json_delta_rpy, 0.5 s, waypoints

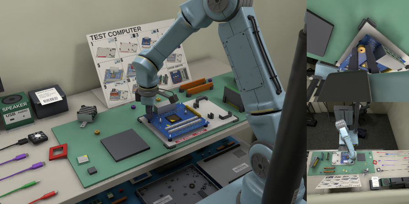R 508 97 52, 0 0 -100, 71 -70 0, 16. Base. Camera -257 564 625, 73 -46 -50, -55 -84 -2

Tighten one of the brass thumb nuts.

{"arm": {"position": {"x": 8.7, "y": 2.6, "z": -0.1}, "rotation": {"roll": -0.1, "pitch": 0.2, "yaw": -62.7}, "grip": 0.09}, "base": {"forward": -0.1, "left": 0.4, "turn_left": 0.0}}
